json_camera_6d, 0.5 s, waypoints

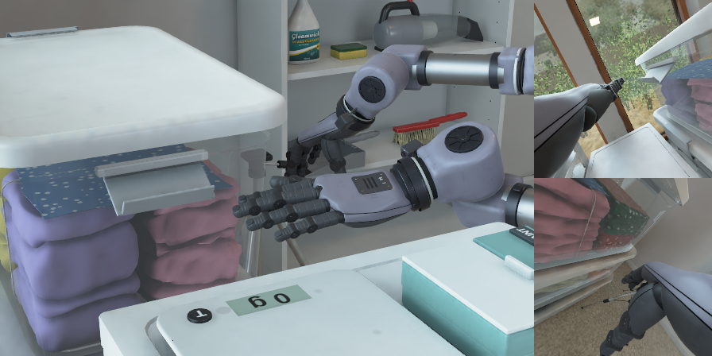R 87 12 1500, 1 93 36, -78 -22 59, 96, tips 15 -12 123, 26 105 124, 5 106 125, -16 106 122, -40 102 103. L 42 81 1069, -54 75 38, 81 34 49, 28, tips 56 -104 74, 30 -140 101, 5 -154 102, -20 -145 98, -44 -122 85. Base. Camera 1333, -1 -93 -36
{"right": {"position": [0.087, 0.012, 1.500], "rotation": [-0.631, 0.285, -0.722, -0.776, -0.223, 0.590], "gripper": 0.096, "thumb": [0.015, -0.012, 0.123], "index": [0.026, 0.105, 0.124], "middle": [0.005, 0.106, 0.125], "ring": [-0.016, 0.106, 0.122], "little": [-0.040, 0.102, 0.103]}, "left": {"position": [0.042, 0.081, 1.069], "rotation": [-0.237, -0.569, 0.788, 0.806, 0.338, 0.486], "gripper": 0.028, "thumb": [0.056, -0.104, 0.074], "index": [0.030, -0.140, 0.101], "middle": [0.005, -0.154, 0.102], "ring": [-0.020, -0.145, 0.098], "little": [-0.044, -0.122, 0.085]}, "base": [0.000, 0.000, 0.000]}

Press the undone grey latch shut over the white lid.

{"right": {"position": [0.087, 0.013, 1.500], "rotation": [-0.631, 0.285, -0.722, -0.776, -0.223, 0.590], "gripper": 0.096, "thumb": [0.015, -0.012, 0.123], "index": [0.026, 0.105, 0.124], "middle": [0.005, 0.106, 0.125], "ring": [-0.016, 0.106, 0.122], "little": [-0.040, 0.102, 0.103]}, "left": {"position": [0.002, 0.079, 1.081], "rotation": [0.045, -0.502, 0.864, 0.786, 0.551, 0.279], "gripper": 0.028, "thumb": [0.054, -0.105, 0.074], "index": [0.030, -0.143, 0.097], "middle": [0.005, -0.154, 0.102], "ring": [-0.020, -0.145, 0.098], "little": [-0.044, -0.122, 0.085]}, "base": [0.000, 0.000, 0.000]}
